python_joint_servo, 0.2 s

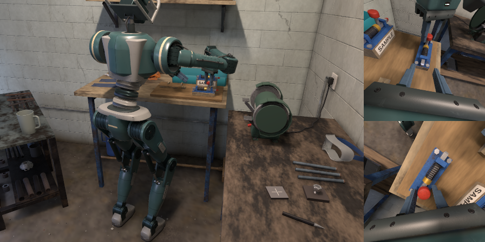R joints 75 48 -75 95 -99 93 -109, 493 -244 924, 1 2 -100, 43 90 2, 38. L joints 71 27 -89 109 -126 37 22, 438 -102 939, 28 -76 -59, -93 -36 1, 44. Torso joints 391. Base. Camera -1097 -914 1424, 80 43 -41, 49 -87 2
right.servo_j([1.307, 0.835, -1.310, 1.654, -1.734, 1.629, -1.910])
right.gripper.move(0.038)
left.servo_j([1.242, 0.464, -1.546, 1.903, -2.191, 0.646, 0.390])
left.gripper.move(0.044)
torso.move(0.391)
base.move(0.000, 0.000, 0.000)

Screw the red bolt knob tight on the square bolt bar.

right.servo_j([1.297, 0.832, -1.295, 1.650, -1.738, 1.638, -1.634])
right.gripper.move(0.000)
